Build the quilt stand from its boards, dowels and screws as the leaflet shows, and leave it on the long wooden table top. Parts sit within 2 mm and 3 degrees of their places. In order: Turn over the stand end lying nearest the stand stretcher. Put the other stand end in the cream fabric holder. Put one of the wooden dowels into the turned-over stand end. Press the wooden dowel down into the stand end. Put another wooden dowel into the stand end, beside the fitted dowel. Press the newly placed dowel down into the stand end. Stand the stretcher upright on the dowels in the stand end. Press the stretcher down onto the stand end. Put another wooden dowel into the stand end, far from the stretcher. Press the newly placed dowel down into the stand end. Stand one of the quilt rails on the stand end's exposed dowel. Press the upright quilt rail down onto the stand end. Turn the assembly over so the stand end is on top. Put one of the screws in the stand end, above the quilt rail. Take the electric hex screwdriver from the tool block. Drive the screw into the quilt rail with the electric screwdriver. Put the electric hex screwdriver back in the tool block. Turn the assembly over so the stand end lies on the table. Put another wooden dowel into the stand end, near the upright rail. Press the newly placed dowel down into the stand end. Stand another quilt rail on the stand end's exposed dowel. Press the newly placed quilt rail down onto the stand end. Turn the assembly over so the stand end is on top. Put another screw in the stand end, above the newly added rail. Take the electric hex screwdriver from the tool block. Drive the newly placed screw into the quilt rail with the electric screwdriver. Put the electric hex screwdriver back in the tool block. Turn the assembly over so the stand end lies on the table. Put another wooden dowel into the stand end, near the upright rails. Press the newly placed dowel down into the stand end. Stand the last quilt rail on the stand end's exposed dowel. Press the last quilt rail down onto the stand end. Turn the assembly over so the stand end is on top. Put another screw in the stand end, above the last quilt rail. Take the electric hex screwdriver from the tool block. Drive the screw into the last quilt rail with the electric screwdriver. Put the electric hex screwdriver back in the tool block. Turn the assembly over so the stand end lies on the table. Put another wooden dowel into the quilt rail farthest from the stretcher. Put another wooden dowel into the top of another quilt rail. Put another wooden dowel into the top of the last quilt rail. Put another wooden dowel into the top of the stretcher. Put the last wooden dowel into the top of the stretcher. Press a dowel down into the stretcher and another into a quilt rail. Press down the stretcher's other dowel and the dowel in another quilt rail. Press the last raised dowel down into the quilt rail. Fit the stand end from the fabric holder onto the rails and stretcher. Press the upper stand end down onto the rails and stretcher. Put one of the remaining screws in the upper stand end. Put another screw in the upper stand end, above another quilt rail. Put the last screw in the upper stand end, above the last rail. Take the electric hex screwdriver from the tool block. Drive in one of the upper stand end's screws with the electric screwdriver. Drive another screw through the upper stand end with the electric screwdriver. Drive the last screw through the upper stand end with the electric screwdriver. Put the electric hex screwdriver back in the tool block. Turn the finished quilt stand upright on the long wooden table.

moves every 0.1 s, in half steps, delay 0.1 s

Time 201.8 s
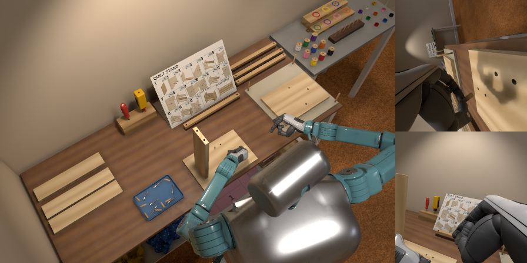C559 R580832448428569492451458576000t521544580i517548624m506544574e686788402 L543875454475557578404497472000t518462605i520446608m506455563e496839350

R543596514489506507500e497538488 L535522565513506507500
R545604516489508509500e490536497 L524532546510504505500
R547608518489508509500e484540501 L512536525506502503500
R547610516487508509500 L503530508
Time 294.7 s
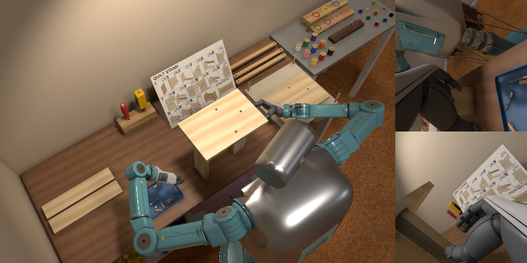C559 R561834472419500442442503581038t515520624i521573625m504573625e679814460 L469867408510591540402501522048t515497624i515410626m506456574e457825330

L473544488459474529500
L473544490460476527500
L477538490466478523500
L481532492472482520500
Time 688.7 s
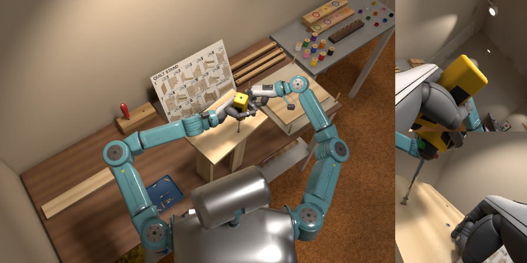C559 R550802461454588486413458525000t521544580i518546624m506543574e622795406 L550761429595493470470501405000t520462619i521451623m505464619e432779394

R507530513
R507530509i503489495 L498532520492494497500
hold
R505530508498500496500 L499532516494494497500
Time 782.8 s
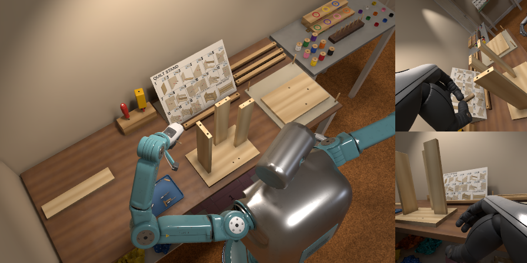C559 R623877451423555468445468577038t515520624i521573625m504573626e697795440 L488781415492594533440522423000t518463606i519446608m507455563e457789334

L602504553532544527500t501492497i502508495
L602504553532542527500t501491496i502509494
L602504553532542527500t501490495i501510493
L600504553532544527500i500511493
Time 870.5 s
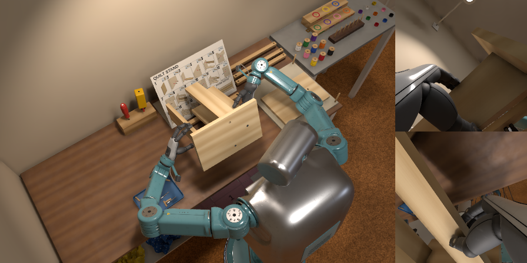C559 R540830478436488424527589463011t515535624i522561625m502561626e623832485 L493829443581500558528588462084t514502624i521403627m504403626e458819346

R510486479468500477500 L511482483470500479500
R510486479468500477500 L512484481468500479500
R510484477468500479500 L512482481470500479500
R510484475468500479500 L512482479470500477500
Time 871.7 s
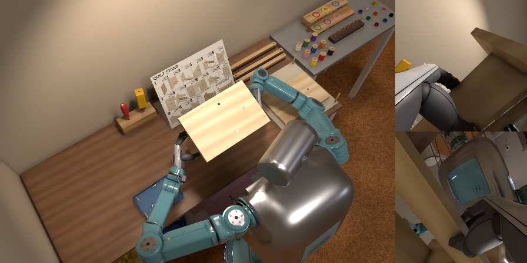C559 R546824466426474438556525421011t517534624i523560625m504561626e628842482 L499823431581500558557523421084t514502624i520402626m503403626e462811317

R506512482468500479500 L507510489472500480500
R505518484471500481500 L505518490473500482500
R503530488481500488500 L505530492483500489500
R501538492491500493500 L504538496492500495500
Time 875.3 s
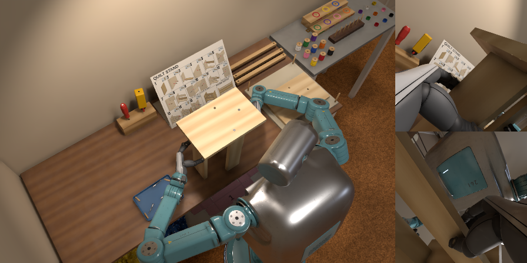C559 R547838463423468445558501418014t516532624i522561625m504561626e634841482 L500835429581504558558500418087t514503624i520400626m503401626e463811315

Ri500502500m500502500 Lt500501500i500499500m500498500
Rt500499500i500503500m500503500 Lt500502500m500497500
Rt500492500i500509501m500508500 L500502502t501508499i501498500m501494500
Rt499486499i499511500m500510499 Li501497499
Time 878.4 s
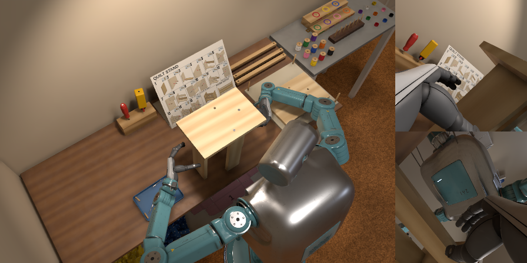C559 R560843472423468445558502419038t515520624i521573626m504573626e640840482 L491834422581505558558501419096t515513623i521395624m504394626e467811307

L498498500
hold
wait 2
Lm500501500
Li498499500m500515500
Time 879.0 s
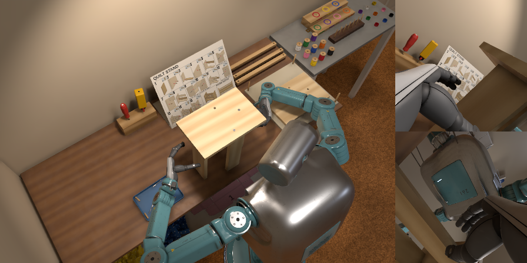C559 R560843472423468445558502419038t515520624i521573626m504573626e640840482 L490834422581505558558501419096t515513623i521395624m504394626e467811307

Li496500500m501545486
Li495500500m502557462
Li496501500m502541454
Lm502517468
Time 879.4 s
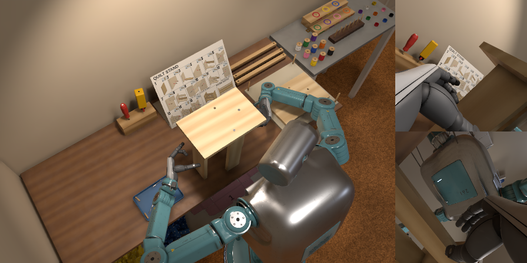C559 R560843472423468445558502419038t515520624i521573626m504573626e640840482 L490834422581505558558501419073t515513623i516394624m506454585e467811307

Lm501504487
Lm500502493
hold
L498502498502504502500t500494501i500505501m500500497
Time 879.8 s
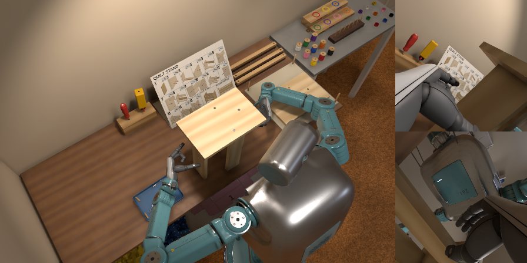C559 R560843472423468445558502419038t515520624i521573626m504573626e640840482 L490834422581505558558501419072t515513623i515395624m506457575e467811307

L490510495505510508500t500489502i500510502
L483518490511520515500t500488501i500512501
L475524486516528521500t500489499i500513495
L471530481520534526500t500490493i500511491
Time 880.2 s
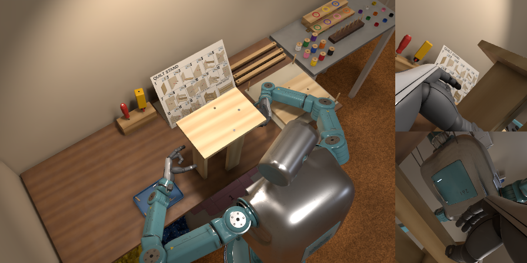C559 R560843472423468445558502419038t515520624i521573626m504573626e640840482 L488837420587509548546512412051t515499624i516410625m506457575e465810311

L468534479522538530500t500488486i500511484
L468536479523540532500t500489484i500511487
L468534479523540532500t501490488i501510492
L468534479523540532500t501488494i501510497
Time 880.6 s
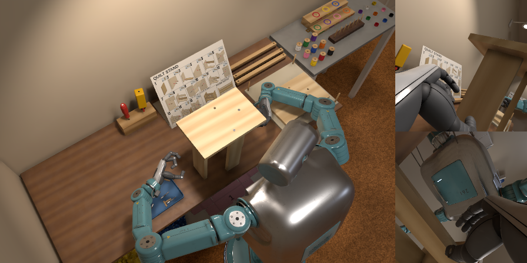C559 R560843472423468445558502419038t515520624i521573626m504573626e640840482 L481845415594524525516535407029t516485609i516425608m506457575e460810323

L468532477523540532500t501490498i501510499
L470532477524540530500t501489500i501510500
L470532477522540530500t501493500i501505500
L470532479523540532500t501495500i501504500
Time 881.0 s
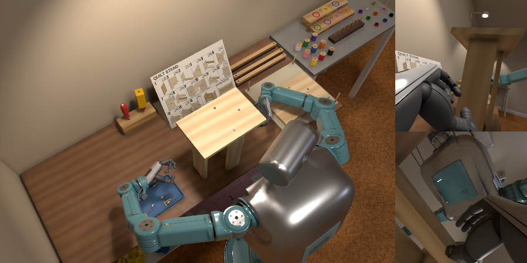C559 R560843472423468445558502419038t515520624i521573626m504573626e640840482 L474853409590543504480549415011t517472607i518436608m506457575e458812337

L472532480523540532500t500498500i500501500
L472532478523540532500t500500498i501507497m500500498
L472532476523540532500t500502500i500501500m500500499
L472532476523540532500t500499500i500501500
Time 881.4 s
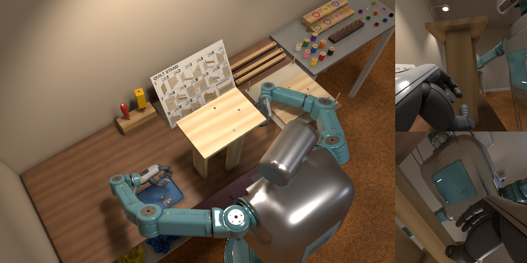C559 R560843472423468445558502419038t515520624i521573626m504573626e640840482 L467861403575566488443554438008t518471606i518439607m506457573e458815349

L472534476521540532500t501491497i501507497m500500499
L472534476521540532500t500498500i500499501m500500501
L474532476523540532500
L474532474523540532500i499495502
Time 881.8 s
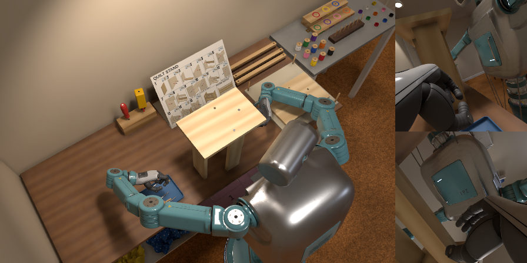C559 R560843472423468445558502419038t515520624i521573626m504573626e640840482 L460869398553583483417546467005t518468606i518439608m506457574e458815356

L474534474523540532500
L472534474523540532500
L472534474523540534500
L474536472523540534500
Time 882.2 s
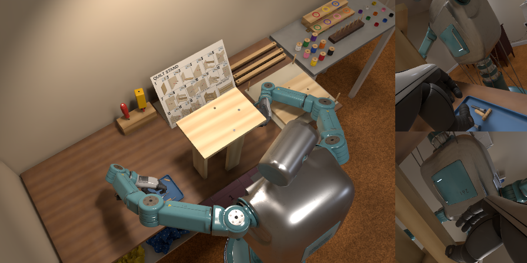C559 R560843472423468445558502419038t515520624i521573626m504573626e640840482 L455876393530594485405530496006t518469607i518438608m506457574e458812354

L474536472523540532500
L476532474522536528500
L480528476518532526500
L485522483512524519500
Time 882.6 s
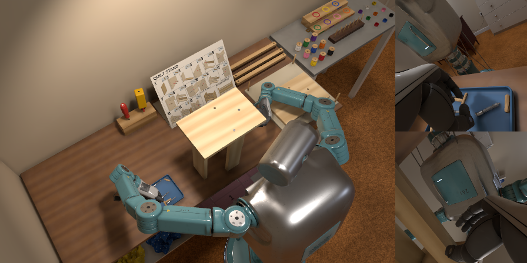C559 R560843472423468445558502419038t515520624i521573626m504573626e640840482 L449883388507600496403507524007t518469607i518438608m506457574e457809347

L489514489509516513500
L493508493505508506500
hold
hold
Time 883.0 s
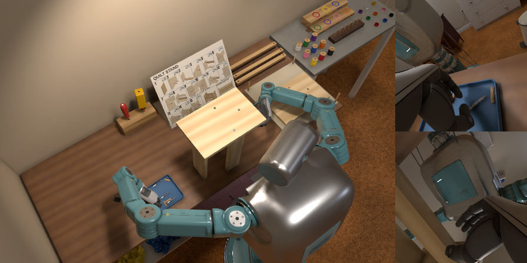C559 R560843472423468445558502419038t515520624i521573626m504573626e640840482 L447885386500600500405500532007t518469607i518438608m506457574e457808344

L500500500500500500500
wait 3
L502516502500504502500
L502530504500508502500
L502534504500508500500
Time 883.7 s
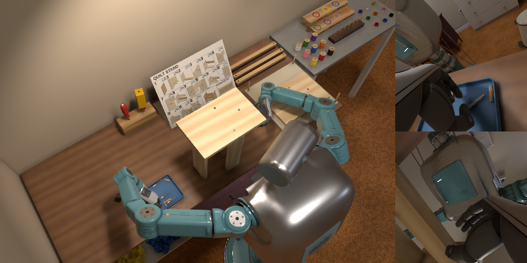C559 R560843472423468445558502419038t515520624i521573626m504573626e640840482 L447889387500600500406500535007t518469607i518438608m506457574e457810345

L502530504500508500500
L502522502
L500514500
hold
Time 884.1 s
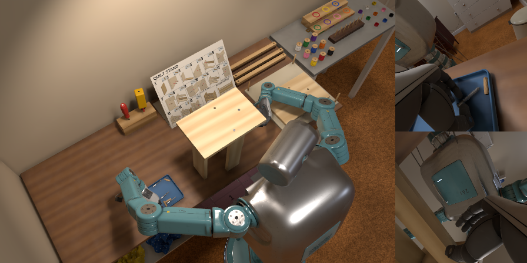C559 R560843472423468445558502419038t515520624i521573626m504573626e640840482 L447893387499600500407500538007t518469607i518438608m506457574e457812348

hold
hold
Lt500495500i501505500
hold
Li500505500
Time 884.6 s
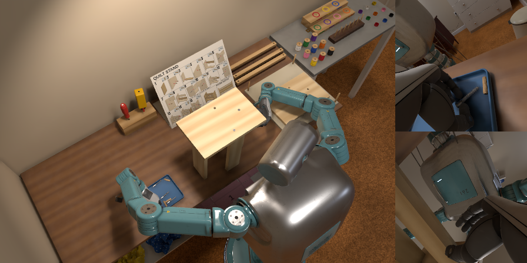C559 R560843472423468445558502419038t515520624i521573626m504573626e640840482 L447894387499600500407500538001t518465607i519441608m506457574e457812348

Lt500498500i500505500
Li500505500
Lt500499500i501505500
L500502500t500501499i500501499
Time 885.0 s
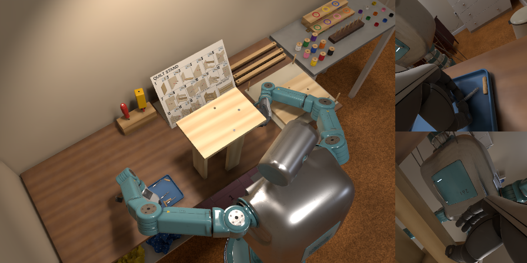C559 R560843472423468445558502419038t515520624i521573626m504573626e640840482 L447893387499600500407500538000t518464607i519446608m506457574e457812348

Lt500499498i500502498m500500498
Lt500498498m500500497
Lt501496498i501503499m500500497
Lt500498499i500502500m500500497
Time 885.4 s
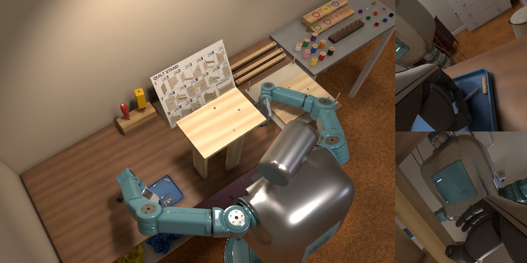C559 R560843472423468445558502419038t515520624i521573626m504573626e640840482 L447894387499600500407500538000t518464606i519447607m506457572e457812348

L500502500t500499500i500501500m500500497
Lm500500497
hold
hold
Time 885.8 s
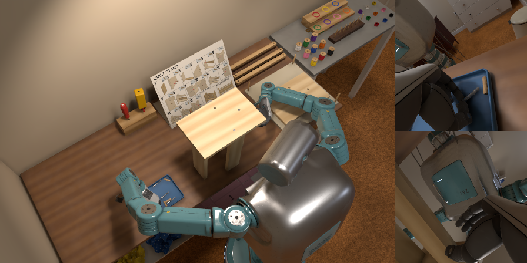C559 R560843472423468445558502419038t515520624i521573626m504573626e640840482 L447894387499600500407500538000t518464606i519447607m507456568e457812348

hold
L500498500t500497499i500503499
L500494500
L500488500m500500501
L500482500t501496498i501504498
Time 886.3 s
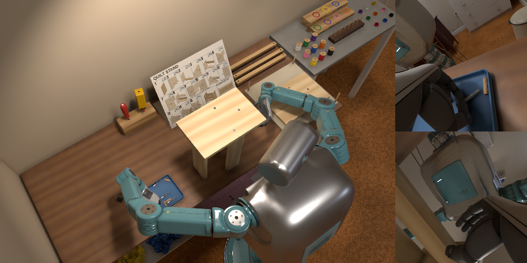C559 R560843472423468445558502419038t515520624i521573626m504573626e640840482 L447892387499600500407500538000t518463606i519447608m507457568e457812347

L500478500t501495498m500499500
L500476500i501505498m500499499
L500476500t501495498i501506497m500500498
L500478500t501494497m500500498
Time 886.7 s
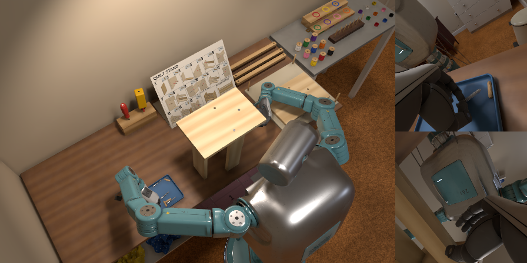C559 R560843472423468445558502419038t515520624i521573626m504573626e640840482 L447888387499600500407499538000t518463606i519447608m507456568e457809345

L500484500t501493497i501507496m500500498
Lt501492497
Lt501492496i502508495m500500498
hold
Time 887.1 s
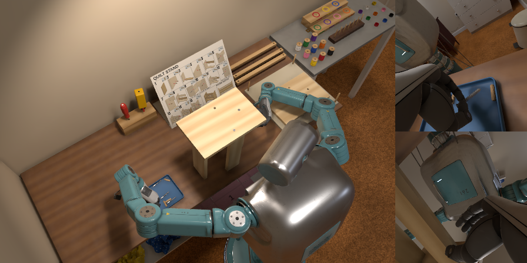C559 R560843472423468445558502419038t515520624i521573626m504573626e640840482 L447886387499600500407499538000t518463606i521447608m507456565e457809345

Lt501491495i501510494m500499498
Lt501492496i499509495
R500496500 L502498500t501494497i498506496m500499499
R506478499497502494500 L508482501504502498500m500500499
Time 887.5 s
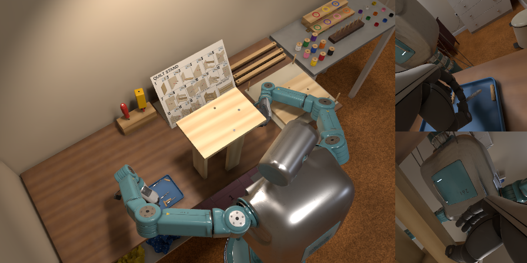C559 R560843472423469445558501418038t515520624i521573626m504573626e640840482 L448885387500600500408500538000t518463606i519448608m507455563e457809345

R512456495495504488500 L518462504506502497500
R519432492492508481500 L530438505511502493500
R523412488488512475500 L540422507513504491500
R529396486486512471500 L545410508515504491500
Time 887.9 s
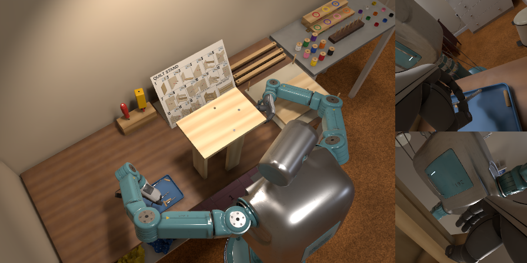C559 R563830470416476451553489416038t515520624i521573626m504573626e651833482 L453874388503600507408500540000t518463606i520448608m507455563e458805338

R531386487484512471500 L549404508515504489500t501493496i501507495
R529384486485512469500 L549400508515504489500t501491496i501508495e507472464
R529384486483514468500 L549400510515506489500t501490495i501509494
R529384484483514468500 L551400508515506489500t501489494i499511492
